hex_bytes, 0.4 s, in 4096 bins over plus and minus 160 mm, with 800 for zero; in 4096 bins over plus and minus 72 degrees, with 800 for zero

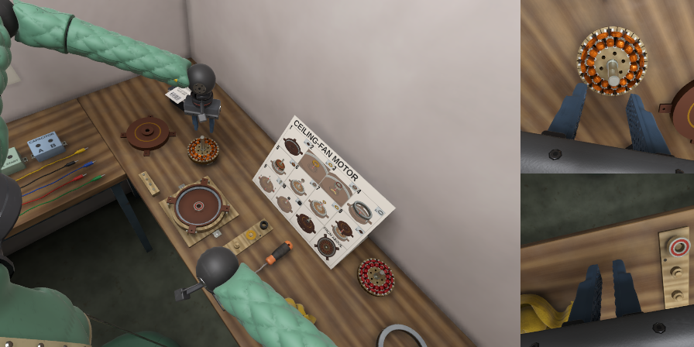R -21 849 196, 0 100 0, -62 0 78, 14. L -112 820 742, 0 100 0, -99 0 11, 43. Base. Camera 1801, 9 82 56, 99 -10 0

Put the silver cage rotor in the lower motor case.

800800800800800800DFE9E35D080E80080080094F800800800
